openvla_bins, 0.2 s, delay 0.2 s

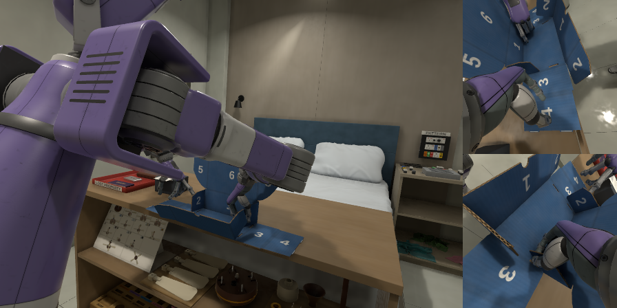R 51 228 913, 40 91 13, -81 28 51, 0, tips 19 38 124, 21 53 120, 5 48 115, -11 109 120. L -251 164 1047, -30 93 19, -94 -33 12, 81, tips 15 -11 124, 21 -57 125, 3 -156 98, -12 -68 122. Base. Camera 1192, 6 -99 -15

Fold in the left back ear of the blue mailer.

128 128 128 128 128 128 0 128 128 128 128 128 128 128 128 128 128 128 128 151 131 118 130 98 122 205 128 128 128 128 128 128 127 130 132 128 128 128 128 128 128
